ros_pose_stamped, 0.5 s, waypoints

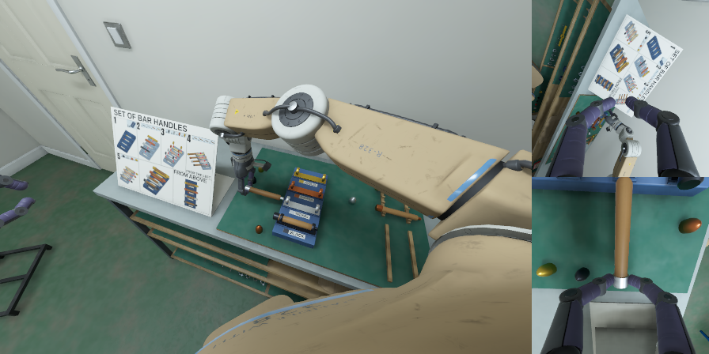R 496 -161 871, -4 -4 -100, -70 71 0, 17, tips 0 -16 145, 0 17 146. L 462 273 1130, 55 -51 -67, 77 0 64, 14, tips 0 16 146, 0 -15 147. Base. Head -26 49. Camera 90 -31 1411, 59 -29 -75, -44 -90 0
right_pose: {position: {x: 0.4962, y: -0.1612, z: 0.8709}, orientation: {x: 0.378, y: -0.926, z: 0.010, w: 0.025}}
right_gripper: {position: 0.0165}
right_thumb: {thumb_x: 0.0000, thumb_y: -0.0162, thumb_z: 0.1448}
right_index: {index_x: 0.0000, index_y: 0.0169, index_z: 0.1456}
left_pose: {position: {x: 0.4625, y: 0.2734, z: 1.1299}, orientation: {x: 0.705, y: 0.579, z: 0.056, w: 0.405}}
left_gripper: {position: 0.0138}
left_thumb: {thumb_x: 0.0000, thumb_y: 0.0156, thumb_z: 0.1458}
left_index: {index_x: 0.0000, index_y: -0.0148, index_z: 0.1467}
base: {forward: 0.0000, left: 0.0000, turn_left: 0.000}
head: {pan: -0.452, tilt: 0.850}

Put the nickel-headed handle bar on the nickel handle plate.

right_pose: {position: {x: 0.4472, y: -0.2097, z: 0.8715}, orientation: {x: 0.377, y: -0.926, z: 0.013, w: 0.028}}
right_gripper: {position: 0.0018}
right_thumb: {thumb_x: 0.0000, thumb_y: 0.0121, thumb_z: 0.1289}
right_index: {index_x: 0.0000, index_y: -0.0240, index_z: 0.1192}
left_pose: {position: {x: 0.4625, y: 0.2729, z: 1.1300}, orientation: {x: 0.706, y: 0.579, z: 0.056, w: 0.405}}
left_gripper: {position: 0.0137}
left_thumb: {thumb_x: 0.0000, thumb_y: 0.0157, thumb_z: 0.1458}
left_index: {index_x: 0.0000, index_y: -0.0146, index_z: 0.1469}
